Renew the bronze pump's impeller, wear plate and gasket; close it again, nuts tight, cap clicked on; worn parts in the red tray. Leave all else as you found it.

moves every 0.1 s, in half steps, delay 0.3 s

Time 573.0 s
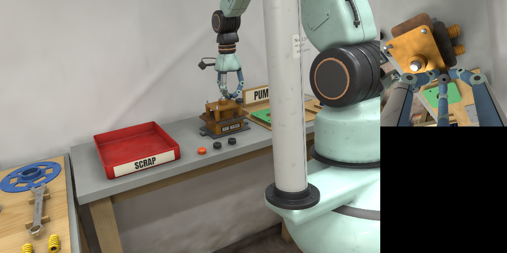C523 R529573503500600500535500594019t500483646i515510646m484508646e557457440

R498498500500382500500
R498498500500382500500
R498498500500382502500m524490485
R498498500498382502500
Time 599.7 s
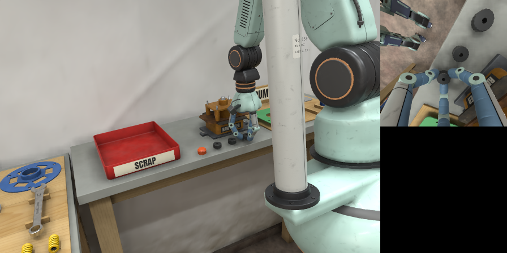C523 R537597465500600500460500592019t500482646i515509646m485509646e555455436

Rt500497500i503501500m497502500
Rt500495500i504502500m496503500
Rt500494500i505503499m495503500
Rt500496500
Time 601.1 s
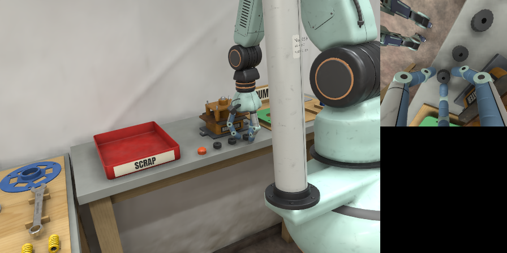C523 R537596465500600500460500592034t500475646i522513647m479513646e555455435

R499406508500526500500
R499412512500542500500
R498426518500562500500
R498444522498578500500
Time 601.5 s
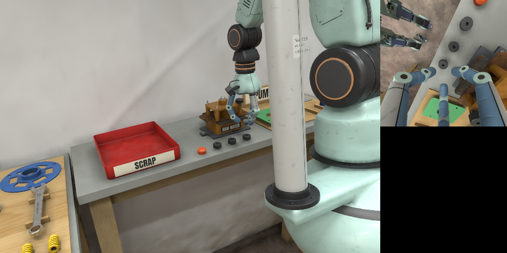C523 R537580466500600500466500594034t500475646i522513647m479513646e562448424

R497462524498590498500
R497478526500596498500
R497490528500600498500
R499498528500600500500
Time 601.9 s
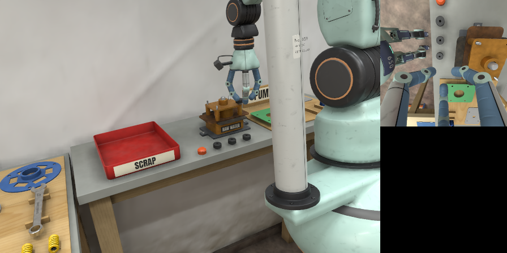C523 R537565469499600500516500599034t500475646i522513647m479513646e568444413

R499502526500600500500
R497500526500600498500
R497500526500600498500
R497500526502602498500
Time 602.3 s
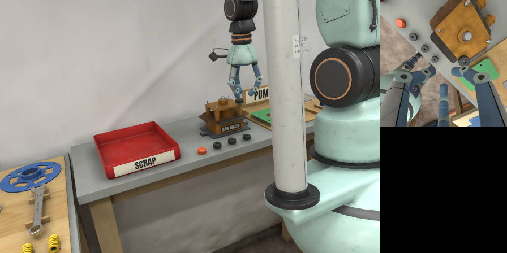C523 R537563475500600500579501561034t500475646i522513647m479513646e567445415

R497502526502602498500
R497502526500600500500
R499500526500594500500
R500500522500584498500
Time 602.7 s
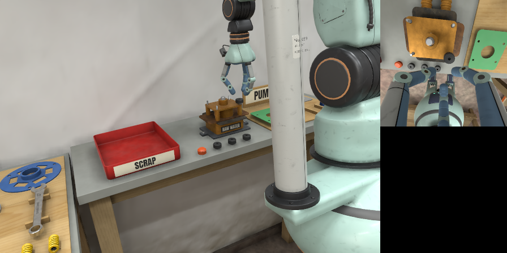C523 R536563481500600500599500490034t500475646i522513647m479513646e565446419

R498510516500566498500
R499520512502546500500
R499530506502524500500
R500536502
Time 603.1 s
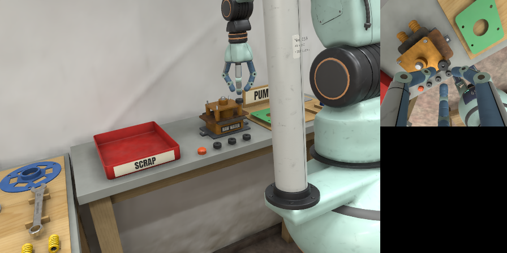C523 R536564486500600500572500430034t500475646i522513647m479513646e564448423

R500534500
R500528498500500500500
R500516500
hold
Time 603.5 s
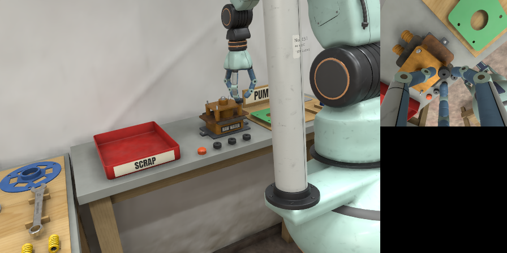C523 R536570487500600500560500420034t500475646i522513647m479513646e562449428

hold
hold
Rt500504500i496497500m504498500
R500500500500498500500
R500500500500496500500t500504500i496497500m504498500
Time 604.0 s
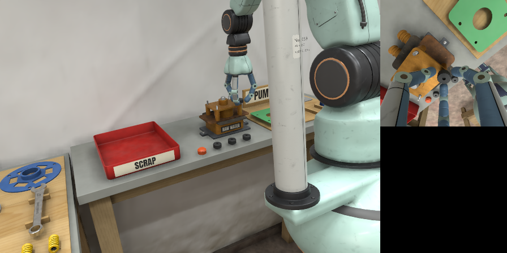C523 R536573487500600500560500420034t500475646i522513647m479513646e561451430

R500500500500494500500t500504500i496497500m504497500
R500500500500478500500t500504500i495497500m504497500
R500500500500456500500t500504500i500500499
R500500500500426500500t500501500i498499499m501500500
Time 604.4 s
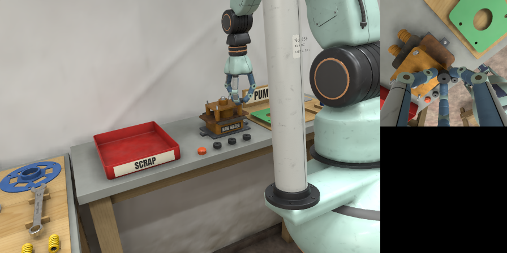C523 R536573487500600500562500421026t500479646i518510647m482511646e561451430

R500500500500398502500t500507497i489493494m510495495
R500500500500384502500t500513493i481488489m518491489
R500500500500380500500t500518490i476484484m524487484
R498498500500382500500i477485485
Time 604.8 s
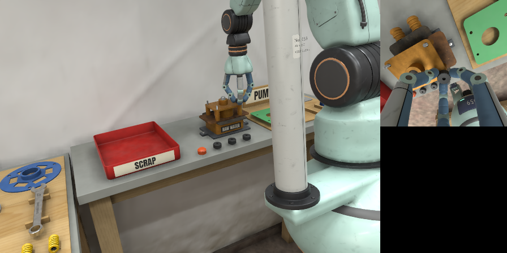C523 R536573487500600500589500454023t500481647i517511647m483509647e561451430

R498498500500380502500
R500498500500382502500
R500498500500380502500
R498498500500380500500m524488485
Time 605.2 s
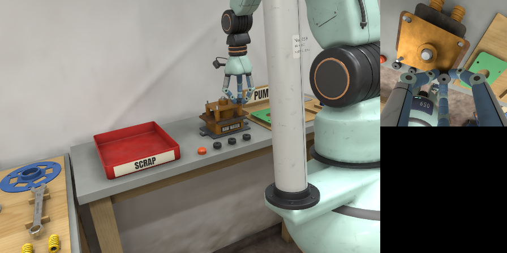C523 R536573487500600500592500540019t500483645i515510646m485508646e561451430

R498498500500380500500
R498498500500380502500
R498498500498380502500
R498498500500380500500
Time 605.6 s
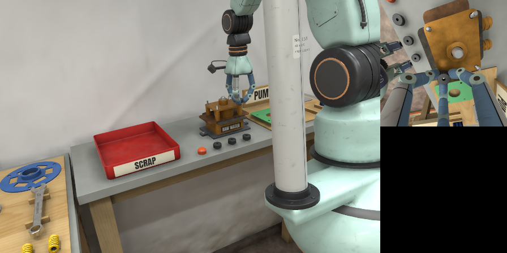C523 R536573487500600500525500597019t500483645i515510646m484508646e561451430

R498498500500382500500i479484486m524489485
R498498498500380502500
R498498498500380502500
R498498498500380500500
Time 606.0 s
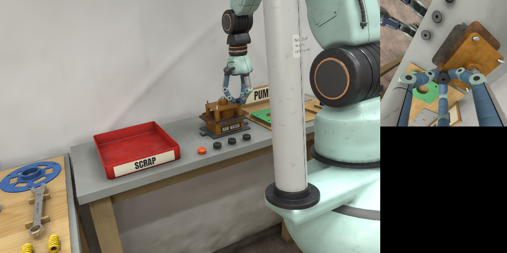C523 R536573487500600500440500580019t500482646i515510646m484508646e561451430

R498498498500382500500
R498498498498382500500
R498498498500380500500
R500498498500380502500
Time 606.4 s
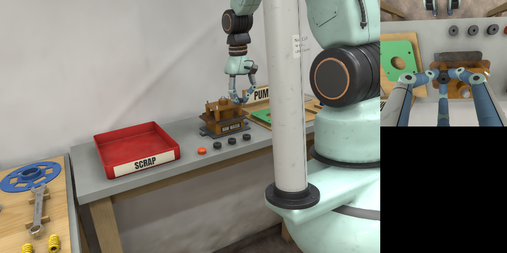C523 R536573487500600500400500503019t500482646i515509646m485508646e561451430

R500498498500382502500
R500498498500382500500
R500498498500384500500
R500498498500398500500
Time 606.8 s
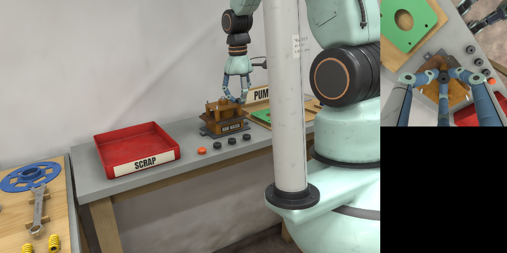C523 R536573487500600500435500424019t500482646i516508646m485508646e561451430

R500498500500418502500
R500498500500452502500
Rt500515493i480489488m519491489
R500498500500498500500t500512494i483491491m515493492
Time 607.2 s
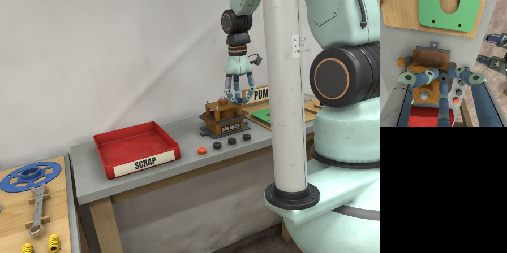C523 R536573487500600500510500400019t500482646i516508646m486508645e561451430

hold
hold
Rm516492491
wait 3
R500498498500504500500t500506497i491495496m508496496
R500498498500512500500t500499500i499500500m501500500
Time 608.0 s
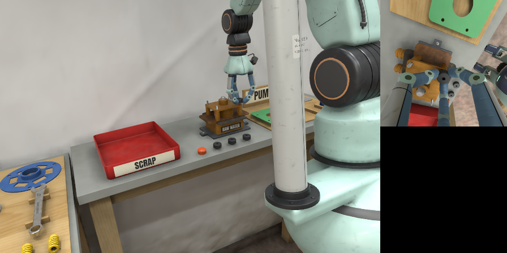C523 R536573487500600500524500403020t500482646i516508646m486509646e561451430

R500498500500532500500t500498500i502501500m498501500
R500498500500556500500t500496500i503503500m496502500
R500498500500586498500
R500500500500608498500
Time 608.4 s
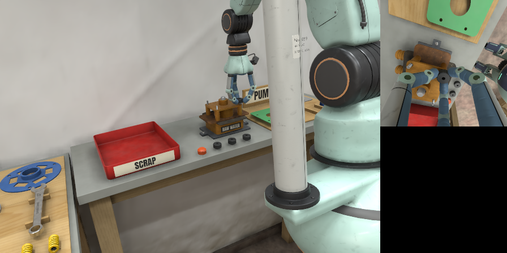C523 R536573487500600500517500401022t500480646i518508647m485509646e561450430

R500500500500614500500i502502500m497501500
R500500500500618500500
R500500500500618498500t500499501
R500500500500618498500
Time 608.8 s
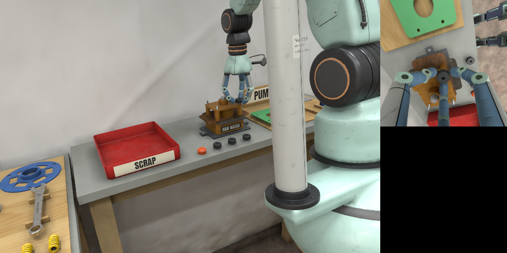C523 R536573487500600500451500413029t500477646i520511647m482511646e561450429

R500500500500618500500m499501501
R500500500500618500500
R500500500500616500500
R500500500500618500500
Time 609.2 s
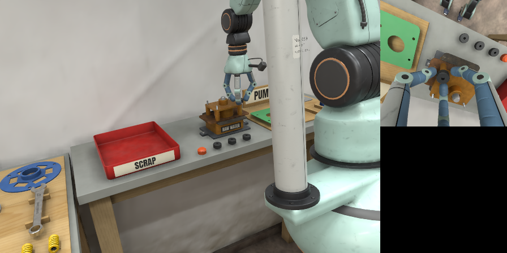C523 R536573487500600500401500483032t500476647i521512647m480512646e561450429

R500500500500620498500
R500500500500616498500
R500500500500616500500
R500500500500618500500
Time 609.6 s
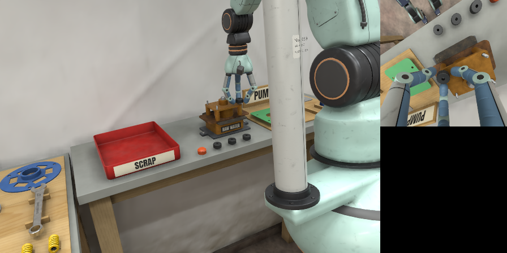C523 R536573487500600500425500566033t500476647i521512647m479512647e562450429

R500500500500620500500
R500500500500620500500
R500500500500618498500
R500500500500616498500
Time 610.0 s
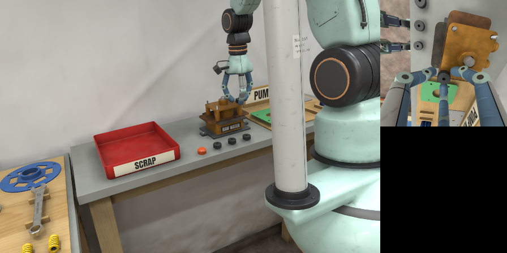C523 R536573487500600500503500600033t500476647i521512647m479512647e561450429

R500500500500618500500
R500500500500620500500
R500500500500618498500
R500500500500618498500
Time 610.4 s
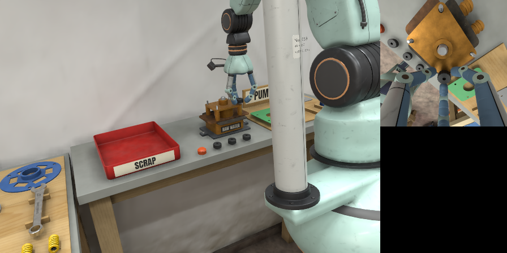C523 R536573487500600500579500561033t500476647i521512647m479512647e561450429

R500500500500620498500
R500500500500614500500
R500500500500586500500
R500500500500558498500
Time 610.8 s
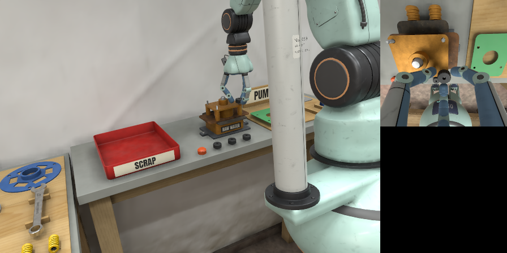C523 R536573487500600500597500476033t500476647i521512647m479512647e561450430

R500500500500530498500
hold
hold
R500500500500498500500t500506500i495498500m505497500
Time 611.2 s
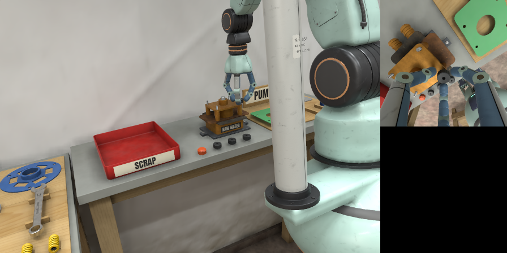C523 R536573487500600500568500427033t500476647i521512647m479512647e561450430

R500500500500494500500
R500500500500478500500t500506500i495497500m505497500
R500500500500456502500i495497500m505497500
R500500500500424502500t500500499i500499500m505497500
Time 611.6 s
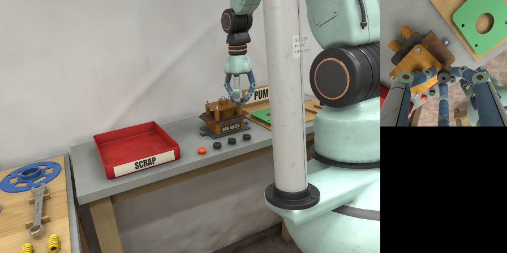C523 R536573487500600500568500427028t500478647i519511647m481511647e561450430

R500500500500396500500t500505498i495496497m505497497
R498502500500382500500t500513494i486491492m514492492
R498502500500382502500t500520491i478486486m522488486
R500500500500382502500t500520490i476484484m524486484
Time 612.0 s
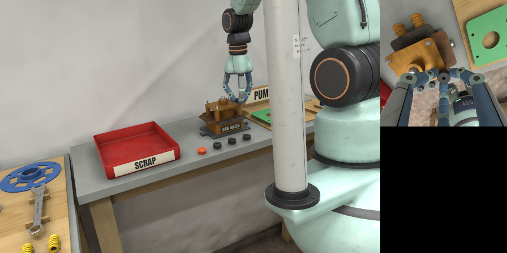C523 R536572487500600500593500462023t500480647i517511648m484509648e562450430

R500500500500380502500
R500500500500382502500m524486484
R500498500500382502500
R498498500500380500500
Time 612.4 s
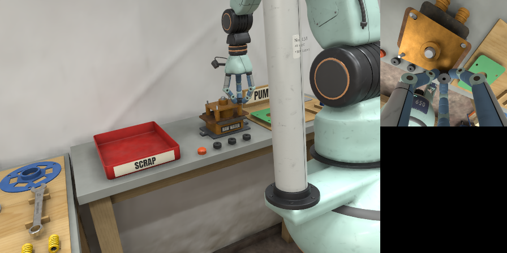C523 R536573487500600500587500549019t500483646i515510646m485509647e561450430

R498500500500382500500
R498500500500382502500
R498500500500378502500
R498500500500380500500
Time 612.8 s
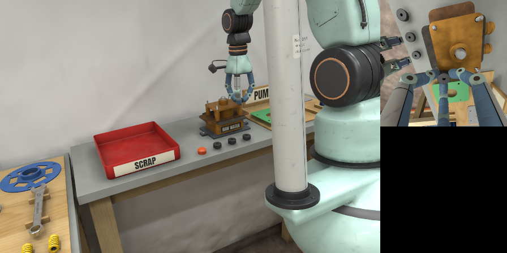C523 R536573487500600500518500598019t500483646i515510646m485509647e561450429

R498500500500380500500
R498500500498378502500
R498500500498380502500
R498500498500382500500
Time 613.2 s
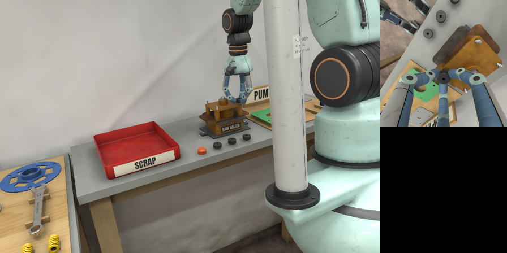C523 R536573487500600500434500575019t500483646i515510646m485508647e561450429

R498500498500380500500
R498500498500380502500i478485485m525488484
R498500498500380502500
R498500498500380500500
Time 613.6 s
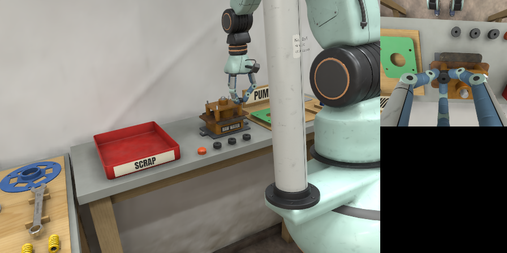C523 R536573487500600500400500495019t500483647i515510646m485508647e561450430

R498500498500382500500
R498500498500382502500
R500500498498386502500
R500500498500406500500
